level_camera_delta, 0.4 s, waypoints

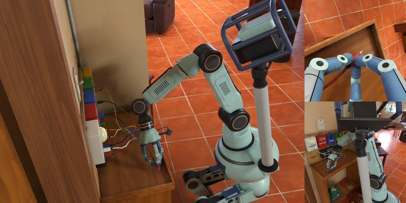R -28 919 913, 23 82 -52, -62 -29 -73, 7, tips 0 -13 146, 6 4 144, -11 8 147. Base. Camera 966, -3 55 83, 100 5 0

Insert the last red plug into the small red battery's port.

R500478500498500505493t500512495i495496498m513487491 B500500500
